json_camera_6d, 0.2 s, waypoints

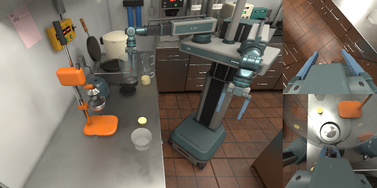R -73 -203 1106, 0 97 26, -99 -3 13, 18. L 412 89 709, -18 93 34, -82 -33 46, 80. Camera 796, -5 -78 -63
{"right": {"position": [-0.073, -0.203, 1.106], "rotation": [-0.139, 0.255, -0.957, -0.990, -0.034, 0.135], "gripper": 0.018}, "left": {"position": [0.412, 0.089, 0.709], "rotation": [-0.538, 0.195, -0.820, -0.824, -0.325, 0.464], "gripper": 0.080}}

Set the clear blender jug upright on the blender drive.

{"right": {"position": [-0.111, -0.211, 1.115], "rotation": [-0.269, 0.225, -0.936, -0.961, -0.127, 0.246], "gripper": 0.000}, "left": {"position": [0.412, 0.089, 0.709], "rotation": [-0.538, 0.193, -0.821, -0.824, -0.325, 0.464], "gripper": 0.080}}
